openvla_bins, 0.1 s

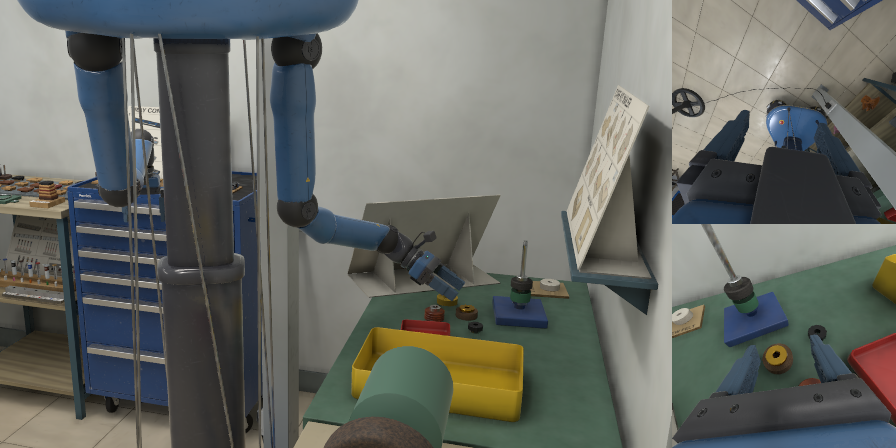R 312 170 1840, 80 58 -17, -38 25 -89, 71. L -564 -21 2073, -1 96 28, 99 -2 13, 94. Base. Camera 1568, 2 -96 -28

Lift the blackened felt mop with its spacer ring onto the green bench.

147 124 129 128 119 125 201 128 128 128 128 128 128 255 128 128 128
